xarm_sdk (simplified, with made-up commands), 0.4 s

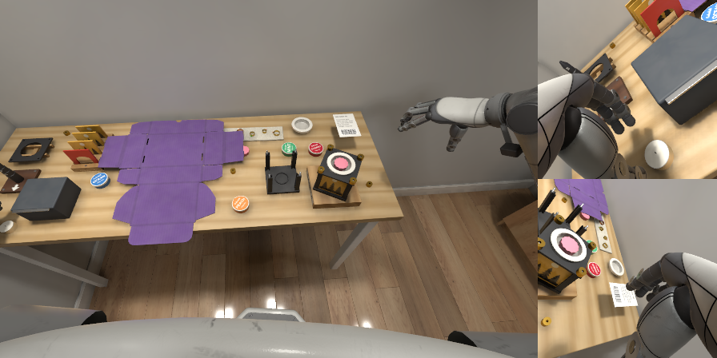R 584 -374 1046, 25 -7 -97, 56 82 9, 104, tips 9 -10 133, 25 112 135, 7 113 135, -11 113 131. L 382 808 872, 0 7 -100, -99 -10 0, 50, tips 13 -18 134, 26 -84 135, 6 -83 135, -11 -44 72. Base. Head 3 56. Camera 124 5 1512, 56 3 -83, 5 -100 0
right.set_servo_cartesian([584.1, -373.6, 1046.1, 174.8, 14.0, 144.5])
right.set_gripper_position(850)
right.move_thumb(8.8, -10.0, 133.1)
right.move_index(24.9, 112.3, 134.9)
right.move_middle(6.5, 112.7, 135.3)
right.move_ring(-11.4, 113.1, 131.3)
left.set_servo_cartesian([381.9, 807.9, 872.0, -179.8, 4.1, -84.1])
left.set_gripper_position(406)
left.move_thumb(13.2, -17.9, 134.2)
left.move_index(25.6, -83.8, 135.3)
left.move_middle(6.3, -83.4, 135.2)
left.move_ring(-11.0, -43.7, 71.7)
base.move(0.0, 0.0, 0.0)
head.move(2.8, 56.0)

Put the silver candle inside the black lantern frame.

right.set_servo_cartesian([584.4, -373.3, 1046.0, 174.8, 14.0, 144.5])
right.move_index(24.9, 112.2, 134.9)
right.move_ring(-11.4, 113.0, 131.4)
left.set_servo_cartesian([381.8, 799.4, 828.3, -179.9, 4.0, -84.1])
left.set_gripper_position(408)
left.move_thumb(13.0, -18.1, 134.2)
left.move_index(26.1, -83.6, 135.0)
left.move_middle(6.3, -83.3, 135.3)
left.move_ring(-11.0, -43.2, 71.4)
head.move(2.9, 55.9)
